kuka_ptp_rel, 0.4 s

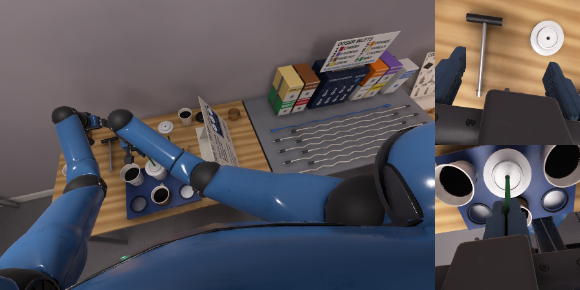R joints -43 40 62 -2 -101 43, 512 181 268, 4 0 -100, 0 -100 0, 7. L joints 18 38 56 8 -69 -19, 721 396 232, 44 0 -90, 0 -100 0, 94. Torso joints 845. Base. Head -14 60. Camera 95 -16 954, 48 -12 -87, -25 -97 0

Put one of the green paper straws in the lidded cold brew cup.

R: PTP_REL {A1 0.00, A2 0.19, A3 -12.88, A4 0.02, A5 12.70, A6 0.34}
R: GRIP(0.0)
L: PTP_REL {A1 0.01, A2 -0.08, A3 0.17, A4 0.00, A5 -0.07, A6 0.00}
